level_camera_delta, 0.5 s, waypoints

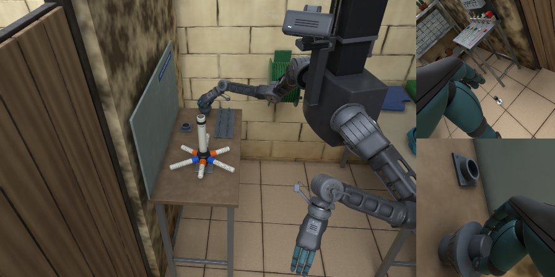R -69 1172 1822, -21 84 50, -92 0 -40, 37, tips 15 21 124, 21 72 126, 4 73 125, -12 66 121. L 243 891 542, -5 100 -1, 45 3 89, 96, tips 15 12 123, 21 -106 124, 4 -106 125, -13 -107 122. Base. Camera 2054, -3 62 78, 100 4 0

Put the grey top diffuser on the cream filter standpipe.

R500408463500480500485t502520495i500488498m500492498r500501500 L500500500 B500500500
